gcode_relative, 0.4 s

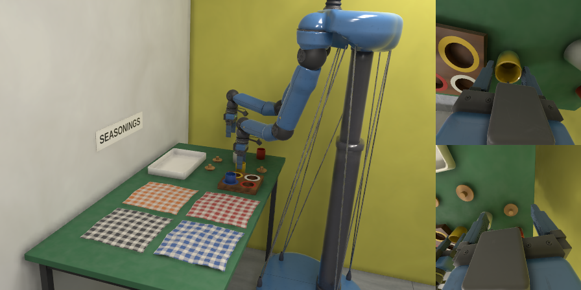R 539 -346 939, 0 0 -100, 0 -100 0, 94. L 406 -88 850, 0 0 -100, 0 -100 0, 61. Base. Camera -34 1864 1614, 27 -91 -31, -95 -29 4

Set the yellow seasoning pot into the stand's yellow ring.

T2 G91 G1 X0.0 Y0.2 Z0.5 A-0.4 B-0.2 C0.0 S47.4
